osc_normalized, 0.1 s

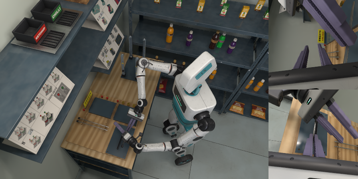R 551 18 110, 55 36 -75, 78 -55 31, 5. L 634 -22 167, 42 -91 -5, -25 -6 -97, 34. Base. Camera 687 694 1727, -15 -53 -83, -96 28 -1

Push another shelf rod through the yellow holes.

[0.001, 0.000, 0.002, 0.000, 0.000, 0.000, 1.00, 0.001, -0.002, 0.002, 0.000, 0.000, 0.000, 0.47, 0.000, 0.000, -0.086]
